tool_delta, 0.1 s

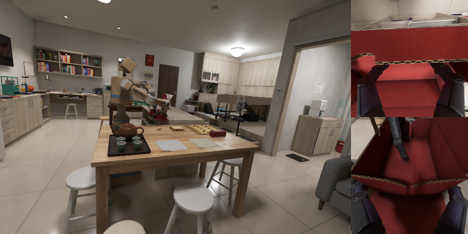R -160 363 1797, -30 57 77, 93 0 36, 126, tips 0 -90 135, 0 87 138. L -221 368 1922, 28 95 11, -36 0 93, 92, tips 0 55 146, 0 -54 145. Base. Camera 386, 2 19 98, 100 -9 0

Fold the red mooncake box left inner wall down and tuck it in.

R496498503501500499500t500505504i500485507 L503501508500501500485t500497500i500503501 B500500500
